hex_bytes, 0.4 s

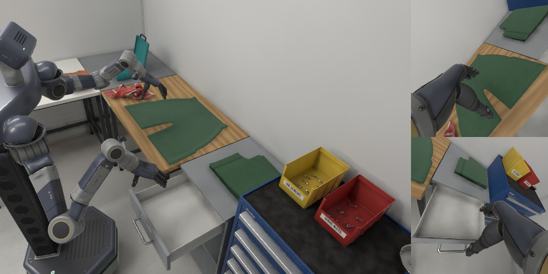R -163 877 758, 0 100 0, 97 0 23, 96, tips 15 -12 123, 21 106 124, 4 106 125, -13 107 122, -28 104 102. L -214 789 1269, 0 100 0, -97 0 -23, 96, tips 15 12 123, 21 -106 124, 4 -106 125, -13 -107 122, -28 -104 102. Base. Camera 1857, 5 63 77, 100 -8 0

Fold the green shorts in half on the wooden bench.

8057FD7FD8008008000008008008008008008008008008008008008008008008007FB8037FF800800800000800800800800800800800800800800800800800800800C81C1A879
